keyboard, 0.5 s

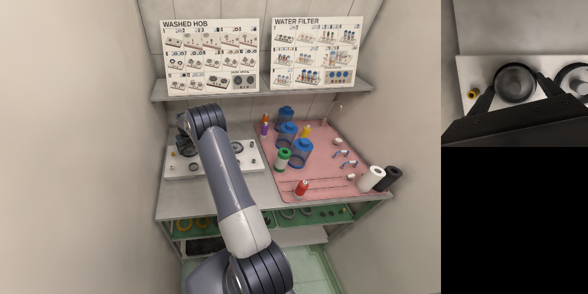R -166 684 674, -6 99 16, 92 -1 39, 92. Base. Camera 738, 0 70 71, 100 0 0

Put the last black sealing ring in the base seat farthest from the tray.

> d1 r7 s1 z13
